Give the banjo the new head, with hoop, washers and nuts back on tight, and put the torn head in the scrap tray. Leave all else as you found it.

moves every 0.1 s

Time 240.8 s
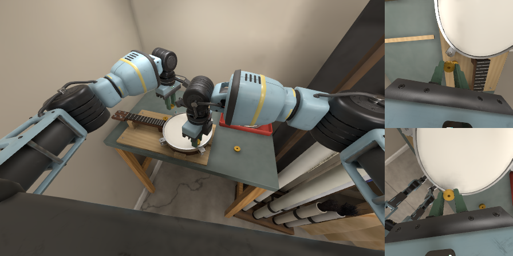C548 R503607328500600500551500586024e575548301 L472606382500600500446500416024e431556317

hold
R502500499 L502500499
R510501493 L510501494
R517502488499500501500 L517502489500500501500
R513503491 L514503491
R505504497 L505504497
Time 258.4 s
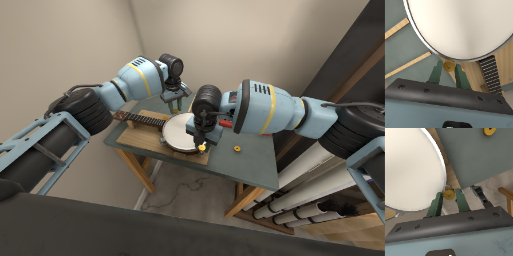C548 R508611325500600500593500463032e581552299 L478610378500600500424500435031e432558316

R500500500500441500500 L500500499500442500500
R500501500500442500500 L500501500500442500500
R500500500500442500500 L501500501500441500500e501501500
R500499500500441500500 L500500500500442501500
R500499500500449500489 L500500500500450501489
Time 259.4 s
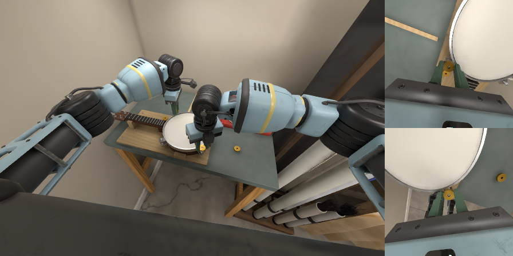C548 R508611325500600500594500534025e581551299 L477610378500600500486500401025e432559316

R499501500500559500500 L500501500500558500500
R499501499500558500500 L500501500500558500500
R499501500500558501500 L500501500499558500500
R499501500500558501500 L500501500499559499500e500495500
R499501500500559501500 L500501500500559499500
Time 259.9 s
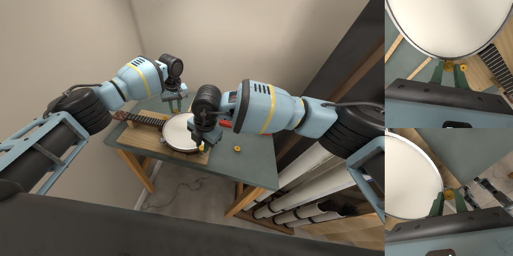C548 R508611325500600501573500431025e581552299 L477610378500600500405500467025e432557317

R499501500500559501500 L500501500500558500500
R499501500500558501500 L501501500500558500500
R499501500500558501500 L501501500499559500500
R499501500500559501500e500501500 L501501500499559500500e500496501
R499501500500559501500 L501501500499559499500
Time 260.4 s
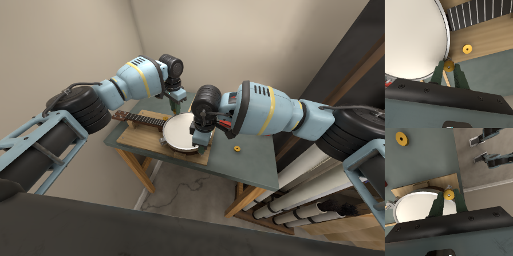C548 R508611325500600500461500408025e581554299 L477610378499600500436499577025e431556317

R499501501500558500500 L501501500499558499500
R499501501500558500500 L501501500500558499500
R499501501500559500500 L501501500500559499500
R499501501501559500500 L501501500499559499500e500496500
R499501501501558500500 L501501500499559500500
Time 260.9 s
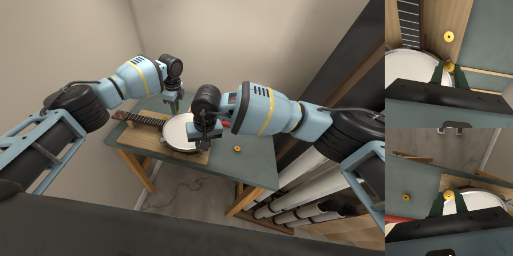C548 R508611324501600500400501493025e580556299 L477610378500600500540500592025e431555317

R500501501500558500500 L501501499499558500500
R500501501500559501500 L501501499499558499500
R500501501500559500500 L501500499499559499500e500497500
R500501501500558500500 L500500499500559499500
R500501501500558500500 L500500499500558499500
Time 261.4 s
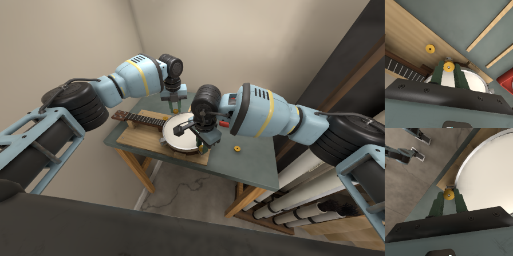C548 R507611324500600499448501585025e580559298 L477610378500600500600500506025e431554317

R500501501500555500500 L500500499499554500500
R500501500500534500500 L500500499499534500500
R501501500500512500500 L500500499499512500500
L500500499500502500500
hold
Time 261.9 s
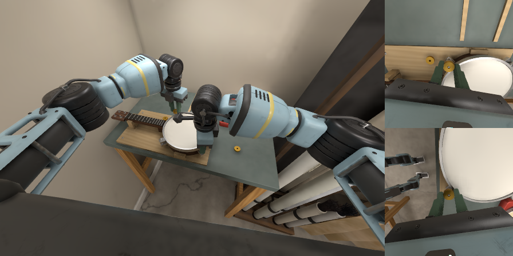C548 R508611324500600499498501600025e580561298 L478610378500600500589500455025e431554317

hold
R500501500500481500510 L500500499499475500510e501498500
R500501500500461500506 L500500499500451500506
R500500500501454500500 L500500500500442500500
R500499500501454500500 L499501500500441500500
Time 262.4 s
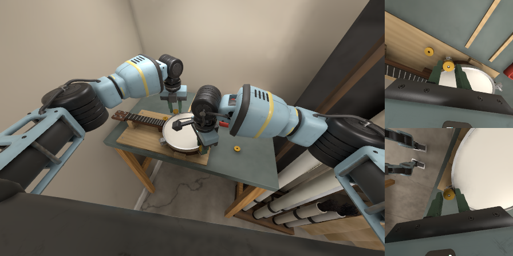C548 R508612325500600499462501593031e580560298 L478610378500600500600500499031e431554317

R500500500500454500500 L500500500500441501500e501499500
R500500500500454500500 L500500500500441501500
R500500500500454500500 L501499501500442500500
R500500500500454500500 L500500500500442500500
R500500501500454500500 L500500500500441501500e500500499
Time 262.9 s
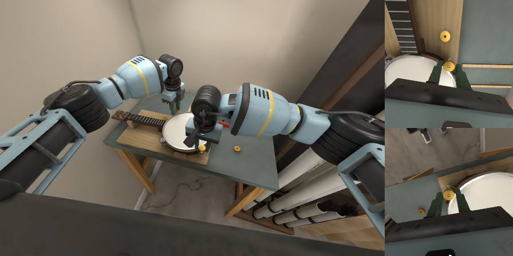C548 R508611324500600500405500531031e580558299 L478610378501600500545500589031e431555317

R500500500500454500500 L500500500500441501500
R500500500500455500500 L500500500500442500500
R500500500501454500500 L500501500500442500500
R500500500501454500500 L499501500500441501500e500500500
R500500500500454500500 L500500500500442501500
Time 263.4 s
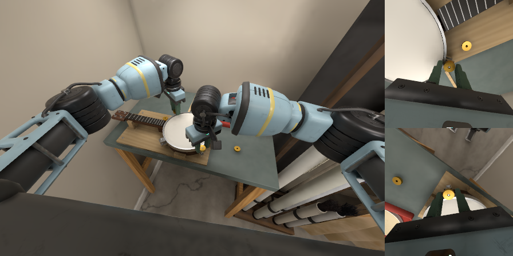C548 R508611325500600500415501447031e581556299 L478610378500600500441500581031e431556317

R500500500500454500500 L500499500501442500500
R500500500500454500500 L500500500500442500500
R500500500500455500500 L499500500500441501500
R500500501500455500500 L501500500500441501500e502500499
R500500500500454500500 L500501500500442500500
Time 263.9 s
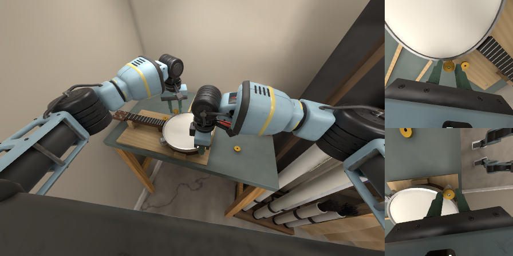C548 R508611325500600500493500400031e581554299 L478610378499600500404499473031e432557316

R500500500500454500500 L500500500501442500500
R500500500500454500500 L499501499500442501500
R500500500500454500500 L500500500500442500500e501500500
R500500500500454500500 L501500500501442500500
R500500500500454500500 L500499500501441501500
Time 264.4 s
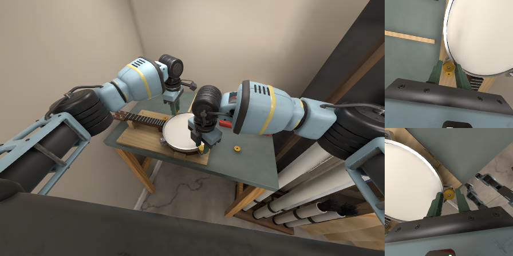C548 R508612325500600500566500424031e581553299 L477610378500600500469500405031e432558316

R500500500500454500500 L500501500500441500500
R500500500501460500469 L500500500500450500469
R500500500501490500500 L500500500500489500500e500498501
R499500500500522500500e499497501 L501500500500531500500
R499500500500537500500 L501500500500551500500
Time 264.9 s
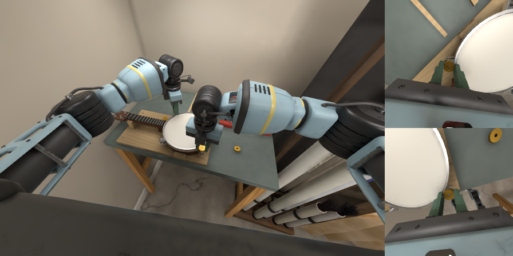C548 R508611325500600500591500459025e581552299 L477610378500600500521500402024e432559316

R499500500500540500500 L501500500500555499500
R499500500500541500500 L501500500499556499500
R499500500500541500500 L501500499499556500500e500495500
R499500500500540501500 L501500499500555500500
R499500500500540501500 L501500499499554500500
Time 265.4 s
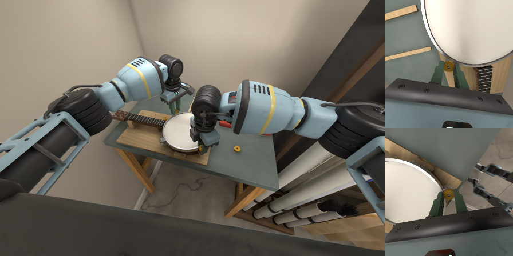C548 R508611325500600501545500411025e581552299 L477610378500600501434500425024e431558316

R499500500500541500500 L501500499499555500500
R499500501500541500500 L501500499499555500500
R499500501500540501500 L500500499499555500500e499495501
R499500501500540501500 L500500499499555500500
R499500501500540501500 L500500499499555500500
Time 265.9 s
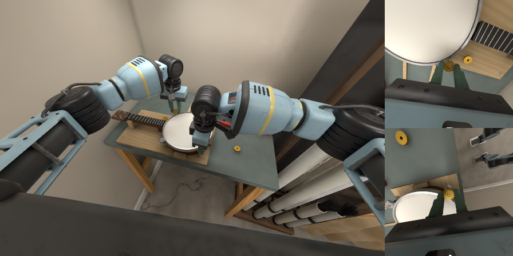C548 R508611324501600500465501406025e580554299 L477610378500600501404499527024e431556317

R500500501500540501500 L500500499499555500500
R500500501500541501500 L500500499499555500500
R500500501500541500500 L500500499499554500500e501495500
R500500501500540500500 L500500499499554500500
R500500501500540501500 L500500499499555500500
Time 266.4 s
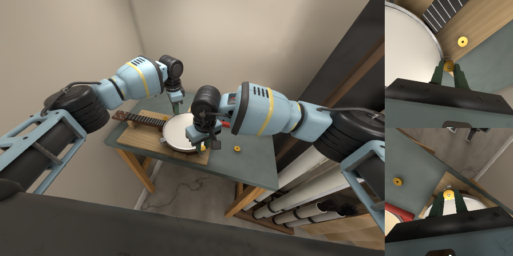C548 R508612325501600500411501455025e580556299 L478611379500600501474499596024e431556317

R500500501500541501500 L500500499499555500500
R500500501500541500500 L500500499499554500500
R500500501500541500500 L500500499498555500500e502496501
R500500501500542500500e501501500 L500500500499555500500
R500500500500545500500 L500500500499553500500
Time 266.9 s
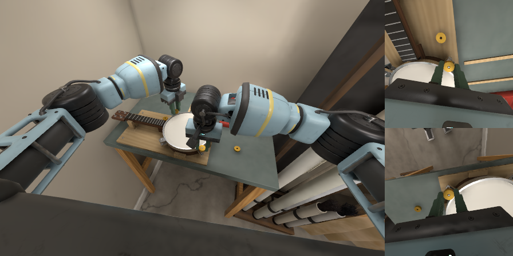C548 R508611325501600499404501529025e580557299 L478610378501600500569499573024e431555317

R500500500500548500500 L500500500499552500500
R500500500500547500500 L500500500500549500500
R500500500500545500500 L500500500501545500500
R500500500500541500500 L500500500500541500500
R500501500500539500500 L500500500500538500500e500496500
